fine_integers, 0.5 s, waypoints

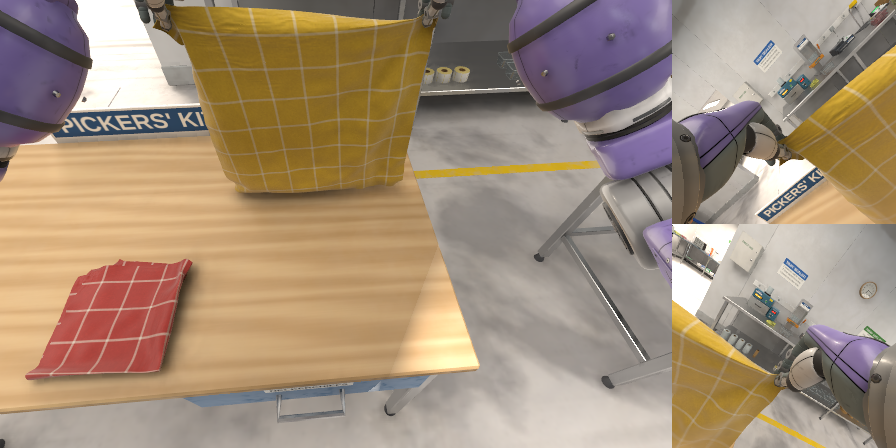R 658 -193 1200, 45 -1 -90, 90 -1 45, 0, tips 16 40 125, 22 50 126, 8 49 125, -13 47 122. L 663 197 1201, 46 16 -87, -89 9 -45, 0, tips 14 -46 125, 22 -52 126, 4 -47 125, -13 -47 122. Base. Head -5 52. Camera 124 -6 1382, 61 -5 -79, -9 -100 0
65753,-19280,120013,19780,19487,4579,0,1591,4018,12493,2231,5049,12576,788,4880,12476,-1260,4726,12153,66267,19685,120104,-18369,19337,-2864,0,1424,-4552,12474,2219,-5248,12633,419,-4703,12525,-1295,-4693,12179,0,0,0,-859,9079

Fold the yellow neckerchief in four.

59333,-19170,116987,19433,19128,5161,0,2106,8165,10056,1734,2364,11172,473,3775,11857,-1259,4795,12151,59826,19727,117064,-18138,19093,-3597,52,2027,-8668,10102,1806,-2423,11154,521,-3467,11786,-1295,-4688,12180,2,9,0,-888,9065
